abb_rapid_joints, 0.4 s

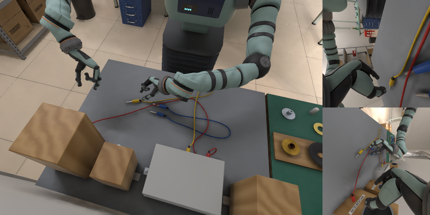R joints 67 88 -51 98 133 -51 -80, 592 -316 155, 66 -2 -75, -6 99 -9, 26, tips 12 13 104, 12 65 105, 5 37 62. L joints 79 20 -57 72 126 -68 -95, 519 -147 60, 37 -60 -71, 86 52 0, 13, tips 13 -21 105, 13 -57 105, 5 -36 62. Torso joints 173. Base. Camera 897 -2 635, -50 -9 -86, -23 97 3
T_ROB_R: MoveAbsJ [66.5,88.1,-51.5,98.4,132.8,-51.1,-79.8], vmax, fine, tool0;
T_ROB_R: g_MoveTo 25.7;
T_ROB_R: Set_thumb [12.0,12.7,104.1];
T_ROB_R: Set_index [12.4,65.4,105.2];
T_ROB_R: Set_middle [5.4,36.7,62.1];
T_ROB_L: MoveAbsJ [78.7,20.3,-56.7,72.4,125.6,-67.8,-95.4], vmax, fine, tool0;
T_ROB_L: g_MoveTo 13.1;
T_ROB_L: Set_thumb [12.8,-21.1,104.6];
T_ROB_L: Set_index [12.9,-57.4,105.4];
T_ROB_L: Set_middle [5.4,-36.2,62.5];
Set_torso [172.9];
Set_base [0.0,0.0,0.0];

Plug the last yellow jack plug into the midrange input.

T_ROB_R: MoveAbsJ [66.6,88.1,-51.5,98.5,132.7,-51.1,-79.8], vmax, fine, tool0;
T_ROB_R: g_MoveTo 25.4;
T_ROB_R: Set_thumb [12.2,12.8,104.1];
T_ROB_R: Set_index [12.6,65.7,104.9];
T_ROB_R: Set_middle [5.4,37.4,62.5];
T_ROB_L: MoveAbsJ [79.3,15.1,-55.7,63.3,130.9,-74.9,-102.9], vmax, fine, tool0;
T_ROB_L: g_MoveTo 13.3;
T_ROB_L: Set_thumb [12.5,-21.0,104.8];
T_ROB_L: Set_index [12.9,-57.6,105.6];
T_ROB_L: Set_middle [5.4,-36.7,62.2];
Set_base [0.2,0.0,0.0];
